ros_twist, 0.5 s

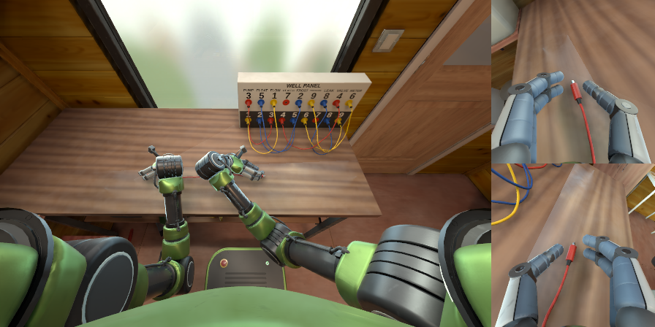R 463 -50 40, 3 -84 -55, -88 -28 38, 29, tips 0 -23 145, 12 22 147, -12 23 147. L 465 413 39, 6 84 -55, 87 -31 -38, 29, tips 0 24 145, 12 -22 147, -12 -22 147. Base. Head 0 56. Camera 103 2 638, 56 0 -83, 0 -100 0

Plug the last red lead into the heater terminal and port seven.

right_twist: {linear: {x: -0.001, y: -0.001, z: -0.001}, angular: {x: -0.01, y: -0.01, z: 0.00}}
right_gripper: {position: 0.029}
right_thumb: {thumb_x: 0.000, thumb_y: 0.000, thumb_z: 0.000}
right_index: {index_x: 0.000, index_y: 0.000, index_z: 0.000}
right_middle: {middle_x: 0.000, middle_y: 0.000, middle_z: 0.000}
left_twist: {linear: {x: 0.001, y: 0.000, z: 0.000}, angular: {x: 0.00, y: 0.00, z: 0.02}}
left_gripper: {position: 0.029}
left_thumb: {thumb_x: 0.000, thumb_y: 0.000, thumb_z: 0.000}
left_index: {index_x: 0.000, index_y: 0.000, index_z: 0.000}
left_middle: {middle_x: 0.000, middle_y: 0.000, middle_z: 0.000}
cmd_vel: {linear: {x: 0.000, y: 0.000}, angular: {z: 0.000}}
head: {pan: 0.00, tilt: 0.00}
